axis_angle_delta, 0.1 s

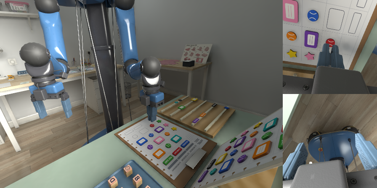R 500 -27 116, 0 0 -100, 0 -100 0, 94. L 432 346 48, 0 0 -100, -71 -71 0, 5. Base. Camera 936 339 362, -93 -6 -37, -5 100 -5

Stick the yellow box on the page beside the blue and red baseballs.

right position: 0.0 0.0 0.0
left position: -1.9 2.0 1.0; rotation: -0.38 0.91 0.14 0.2; gripper: 3.8
base: 0.0 0.0 0.0
